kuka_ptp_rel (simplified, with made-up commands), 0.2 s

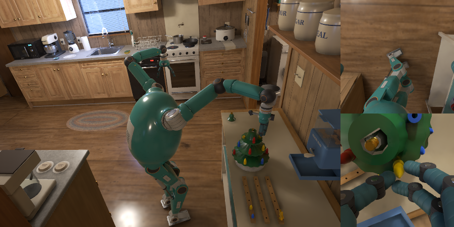R joints 133 18 105 85 68 95 66, 469 -473 222, 0 3 -100, 77 64 2, 2, tips 0 -11 144, 12 16 148, -12 0 142. L joints 75 146 -54 111 -52 93 -32, 237 525 270, 0 0 -100, 89 -46 0, 126, tips 0 75 145, 12 -74 147, -12 -74 147. Torso joints 435. Base. Camera -234 -1244 1000, 22 82 -53, 94 -32 -12

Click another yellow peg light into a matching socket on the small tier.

R: PTP_REL {A1 0.85, A2 0.74, A3 -0.82, A4 -1.51, A5 -0.92, A6 1.29, A7 -0.16}
R: GRIP(26.9)
R: SET_thumb({thumb_x 0.0, thumb_y -10.9, thumb_z 1.1})
R: SET_index({index_x 0.0, index_y 8.4, index_z -0.6})
R: SET_middle({middle_x 0.0, middle_y 16.5, middle_z 3.3})
L: PTP_REL {A1 -0.06, A2 -0.07, A3 0.06, A4 0.03, A5 -0.02, A6 -0.01, A7 0.09}
